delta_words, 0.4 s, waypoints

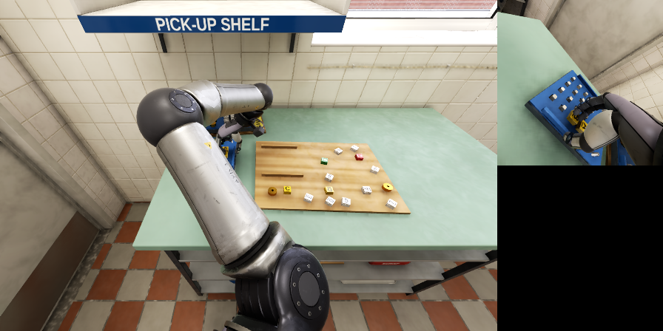R -61 412 486, 4 100 0, -100 4 4, 30, tips 12 18 104, 20 61 105, 6 60 105, -8 34 55. Base. Head -67 45. Camera 464, 0 70 71, 100 0 0

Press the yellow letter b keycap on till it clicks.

R down 12 ccw 1 open 1t500499500i500501500m499501500r500500499 B500500500 E502500
